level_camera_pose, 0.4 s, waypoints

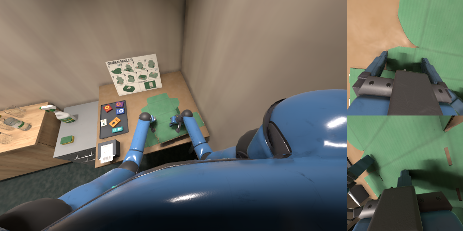R -21 854 402, -49 87 9, 87 49 5, 0. L -202 852 426, -10 94 34, 93 -3 37, 94. Base. Camera 870, 0 87 50, 100 0 0
R495713350451587509587549505000 L450713356490594534593497537094 B500500500

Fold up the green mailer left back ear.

R494717350452587508588548505001 L452712357492594534593494536094 B501500500
